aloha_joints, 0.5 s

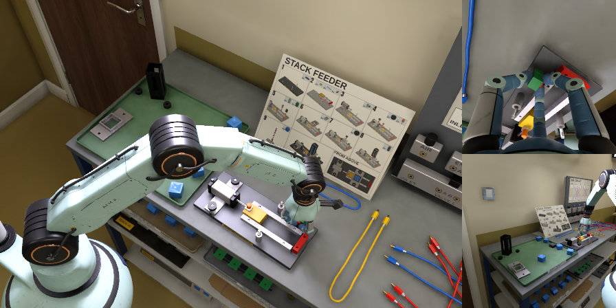R joints 43 46 78 8 49 131, 448 -414 941, 7 0 -100, -100 -1 -7, 16, tips 0 -21 145, 10 9 145, -12 8 145. Torso joints 310. Base. Camera -181 -621 2104, 49 35 -80, 57 -82 -1
[0.756, 0.796, 1.365, 0.143, 0.864, 2.287, 0.11, 0.000, -0.021, 0.145, 0.010, 0.009, 0.145, -0.012, 0.008, 0.145, 0.310, 0.000, 0.000, 0.000]

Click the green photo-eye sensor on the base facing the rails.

[0.758, 0.797, 1.362, 0.139, 0.869, 2.289, 0.17, 0.000, -0.026, 0.146, 0.014, 0.011, 0.145, -0.016, 0.010, 0.146, 0.310, 0.000, 0.000, 0.000]
